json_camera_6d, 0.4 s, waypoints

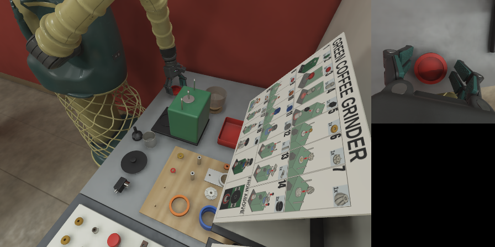R -52 -202 1121, 16 76 63, -72 53 -45, 93. Camera 1491, -2 -66 -75
{"arm": {"position": [-0.052, -0.202, 1.121], "rotation": [0.671, 0.384, -0.634, -0.723, 0.528, -0.446], "gripper": 0.093}}

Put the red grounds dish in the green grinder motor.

{"arm": {"position": [-0.051, -0.197, 1.125], "rotation": [0.672, 0.383, -0.634, -0.722, 0.529, -0.446], "gripper": 0.093}}
